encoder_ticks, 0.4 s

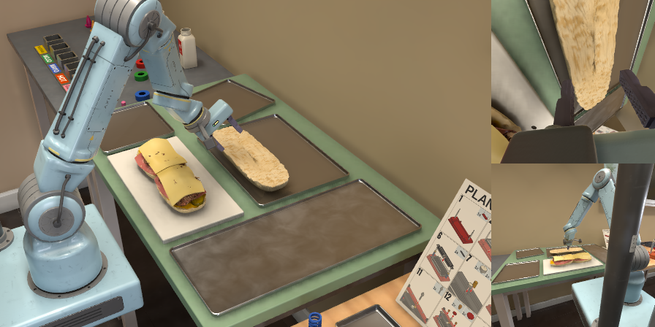R joints 5 27 36 131 -108 39 14, 502 139 960, 54 -8 -84, 84 3 54, 52. Torso joints 525. Base. Camera -65 -1098 1787, 38 75 -55, 88 -48 -4
2103,2358,2461,3538,824,2487,2208,52,525,0,0,2048

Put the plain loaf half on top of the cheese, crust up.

2096,2458,2444,3525,664,2538,2310,52,525,0,0,2048
